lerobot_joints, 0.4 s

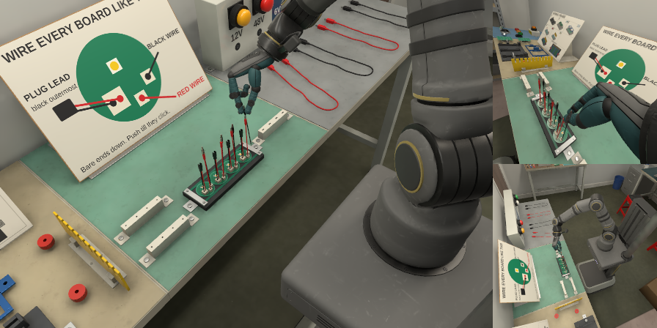R joints 39 27 13 107 46 59 -77, 440 -40 143, -30 40 -87, 85 53 -4, 0, tips 14 32 105, 14 45 106, 6 36 59. Torso joints 534. Base. Camera 18 404 635, 47 -49 -73, -75 -66 -4
{"j1.pos": 38.7, "j2.pos": 27.3, "j3.pos": 13.3, "j4.pos": 106.9, "j5.pos": 45.6, "j6.pos": 59.3, "j7.pos": -76.7, "grip.pos": 0, "thumb_x.pos": 13.8, "thumb_y.pos": 31.8, "thumb_z.pos": 105.0, "index_x.pos": 13.6, "index_y.pos": 45.4, "index_z.pos": 106.1, "middle_x.pos": 5.6, "middle_y.pos": 36.3, "middle_z.pos": 58.7, "t1.pos": 533.9, "forward.pos": 0.0, "left.pos": 0.0, "turn_left.pos": 0.0}

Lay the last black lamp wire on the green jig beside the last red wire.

{"j1.pos": 38.9, "j2.pos": 27.2, "j3.pos": 13.2, "j4.pos": 107.3, "j5.pos": 45.5, "j6.pos": 59.4, "j7.pos": -77.0, "grip.pos": 0, "thumb_x.pos": 14.6, "thumb_y.pos": 35.9, "thumb_z.pos": 103.9, "index_x.pos": 14.8, "index_y.pos": 41.2, "index_z.pos": 104.8, "middle_x.pos": 5.5, "middle_y.pos": 36.3, "middle_z.pos": 58.6, "t1.pos": 533.9, "forward.pos": 0.0, "left.pos": 0.0, "turn_left.pos": 0.0}
